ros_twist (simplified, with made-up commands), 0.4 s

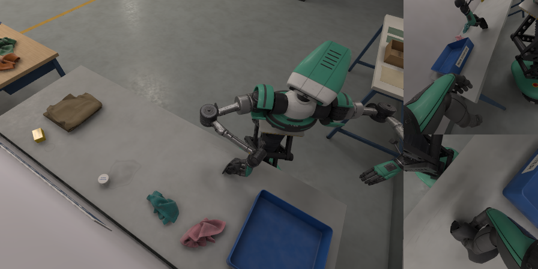R 335 -298 111, -31 -69 -65, 27 59 -76, 11, tips 15 29 126, 21 55 126, 3 53 126, -13 48 122, -28 49 110. L 349 391 183, 1 0 -100, -39 92 0, 67, tips 15 -5 124, 21 -88 125, 4 -88 125, -13 -88 121, -27 -89 109. Base. Camera 877 -496 1161, -57 -1 -82, -9 99 5

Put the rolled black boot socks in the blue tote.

right_twist: {linear: {x: 0.041, y: 0.046, z: 0.155}, angular: {x: 0.04, y: -0.02, z: 0.03}}
right_gripper: {position: 0.000}
right_thumb: {thumb_x: 0.000, thumb_y: 0.000, thumb_z: 0.000}
right_index: {index_x: 0.000, index_y: 0.000, index_z: 0.000}
right_middle: {middle_x: 0.000, middle_y: 0.000, middle_z: 0.000}
right_ring: {ring_x: 0.000, ring_y: 0.000, ring_z: 0.000}
right_little: {little_x: 0.000, little_y: 0.000, little_z: 0.000}
left_twist: {linear: {x: 0.000, y: 0.000, z: 0.000}, angular: {x: 0.00, y: 0.00, z: 0.00}}
left_gripper: {position: 0.068}
left_thumb: {thumb_x: 0.000, thumb_y: 0.000, thumb_z: 0.000}
left_index: {index_x: 0.000, index_y: 0.000, index_z: 0.000}
left_middle: {middle_x: 0.000, middle_y: 0.000, middle_z: 0.000}
left_ring: {ring_x: 0.000, ring_y: 0.000, ring_z: 0.000}
left_little: {little_x: 0.000, little_y: 0.000, little_z: 0.000}
cmd_vel: {linear: {x: 0.000, y: 0.000}, angular: {z: 0.000}}
